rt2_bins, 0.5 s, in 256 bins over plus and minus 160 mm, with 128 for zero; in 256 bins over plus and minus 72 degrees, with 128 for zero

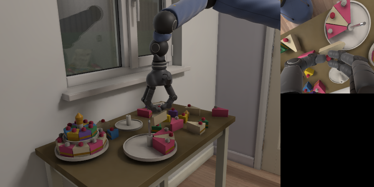R 736 -125 126, 1 0 -100, 85 53 1, 4, tips 0 -14 158, 15 11 160, -15 13 160. Base. Camera 595 790 441, 23 -94 -25, -97 -23 -4

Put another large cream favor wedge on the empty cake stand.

0 133 151 120 128 128 130 255 128 128 128 128 128 128 128 128 128 128 128 128
